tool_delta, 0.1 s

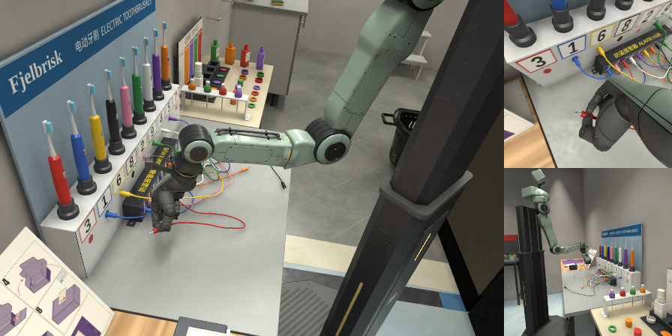R -156 717 645, -4 80 -60, -43 53 73, 0, tips 23 42 128, 25 66 131, 8 54 75, -13 52 68. Base. Camera 844, 7 60 80, 99 -11 0

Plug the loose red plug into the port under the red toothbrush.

R536510510500518531500t501511495i502490495m500500501r500500500 B500500500
